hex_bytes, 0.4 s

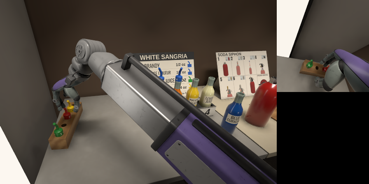R -241 301 441, 1 100 0, -96 1 26, 43, tips 15 19 122, 24 76 123, 6 77 123, -8 31 79, -18 32 70. Base. Camera 466, 1 46 89, 100 -3 0

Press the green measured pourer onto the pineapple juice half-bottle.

9119828DC8017F576A8AF800800800800800800800800800800800800800800800800800800
